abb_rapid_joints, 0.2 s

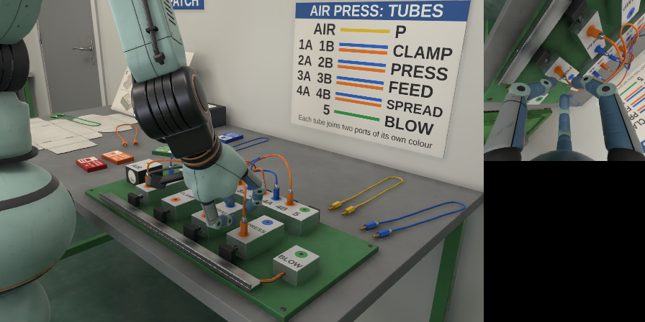R joints 89 37 119 65 49 -148, 136 -424 99, 60 3 -80, 80 4 60, 27, tips 0 -21 147, 19 10 147, -19 11 147. Torso joints 292. Base. Camera -382 -778 406, 78 52 -34, 55 -83 0
MoveAbsJ [88.7,37.3,118.8,65.5,48.9,-147.6], vmax, fine, tool0;
g_MoveTo 27.4;
Set_thumb [0.0,-21.4,146.9];
Set_index [19.0,10.5,147.0];
Set_middle [-18.9,11.2,146.9];
Set_torso [292.3];
Set_base [0.0,0.0,0.0];

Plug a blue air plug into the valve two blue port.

MoveAbsJ [90.4,32.4,119.0,60.7,51.7,-142.7], vmax, fine, tool0;
g_MoveTo 27.6;
Set_thumb [0.0,-20.8,146.9];
Set_index [19.5,11.0,146.9];
Set_middle [-19.2,11.1,147.2];
Set_base [-0.1,-0.1,0.0];
